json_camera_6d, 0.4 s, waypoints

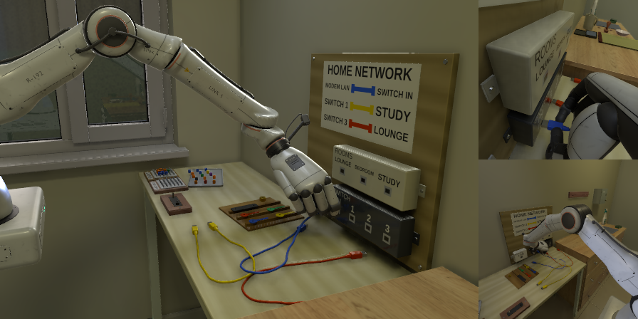R 221 138 1009, 41 83 37, 34 24 -91, 2, tips 24 49 154, 26 80 157, 9 64 88, -15 61 79, -32 60 71. Base. Camera 462, 0 -97 -26
{"arm": {"position": [0.221, 0.138, 1.009], "rotation": [0.846, -0.502, 0.177, 0.335, 0.244, -0.910], "gripper": 0.002, "thumb": [0.024, 0.049, 0.154], "index": [0.026, 0.080, 0.157], "middle": [0.009, 0.064, 0.088], "ring": [-0.015, 0.061, 0.079], "little": [-0.032, 0.060, 0.071]}, "base": [0.000, 0.000, 0.000]}

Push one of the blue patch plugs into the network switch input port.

{"arm": {"position": [0.227, 0.138, 1.012], "rotation": [0.846, -0.503, 0.177, 0.335, 0.243, -0.910], "gripper": 0.000, "thumb": [0.025, 0.057, 0.151], "index": [0.027, 0.072, 0.153], "middle": [0.009, 0.065, 0.088], "ring": [-0.015, 0.062, 0.078], "little": [-0.031, 0.060, 0.071]}, "base": [0.000, 0.000, 0.000]}
